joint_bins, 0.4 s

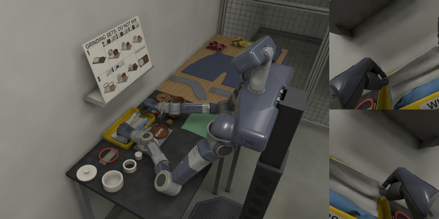R joints 29 35 -64 72 -32 -27 71, 690 -109 80, 64 12 -76, 77 0 64, 0, tips 14 40 125, 17 51 126, 6 45 63, -10 43 56, -22 42 51. L joints 36 45 -84 73 -34 -30 93, 684 101 79, 63 -18 -75, -77 0 -64, 0, tips 13 -40 125, 17 -52 126, 7 -45 63, -10 -43 56, -22 -42 51. Torso joints 604. Base. Camera -92 982 1170, 38 -68 -63, -87 -49 1

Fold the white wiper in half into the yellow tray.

133 126 123 133 137 124 121 0 128 128 128 128 128 128 128 128 128 128 128 128 128 128 128 132 127 123 133 136 125 121 0 128 128 128 128 128 128 128 128 128 128 128 128 128 128 128 128 128 128 128
